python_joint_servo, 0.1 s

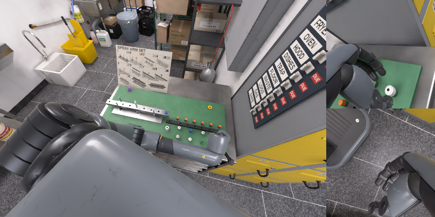R joints -37 12 -8 78 11 -55 -5, 14 -338 702, -78 0 -62, 62 1 -78, 32, tips 17 23 124, 26 71 125, 6 71 124, -15 71 121. L joints 21 8 -69 88 -9 -66 58, 436 -134 947, 0 1 -100, -92 38 0, 39, tips 16 -19 123, 26 -74 125, 6 -75 125, -13 -40 67. Torso joints 878. Base. Head 31 57. Camera 110 35 1619, 46 27 -84, 51 -86 0
right.servo_j([-0.653, 0.213, -0.145, 1.359, 0.193, -0.960, -0.092])
right.gripper.move(0.032)
right.move_thumb(0.017, 0.023, 0.124)
right.move_index(0.026, 0.071, 0.125)
right.move_middle(0.006, 0.071, 0.124)
right.move_ring(-0.015, 0.071, 0.121)
left.servo_j([0.367, 0.138, -1.212, 1.540, -0.159, -1.154, 1.017])
left.gripper.move(0.039)
left.move_thumb(0.016, -0.019, 0.123)
left.move_index(0.026, -0.074, 0.125)
left.move_middle(0.006, -0.075, 0.125)
left.move_ring(-0.013, -0.040, 0.067)
torso.move(0.878)
base.move(0.000, 0.000, 0.000)
head.move(0.533, 1.001)

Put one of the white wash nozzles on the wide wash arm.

right.servo_j([-0.652, 0.213, -0.145, 1.357, 0.194, -0.960, -0.093])
right.gripper.move(0.031)
right.move_index(0.026, 0.071, 0.124)
right.move_middle(0.006, 0.070, 0.125)
left.servo_j([0.368, 0.142, -1.212, 1.542, -0.160, -1.146, 1.015])
left.move_index(0.026, -0.075, 0.125)
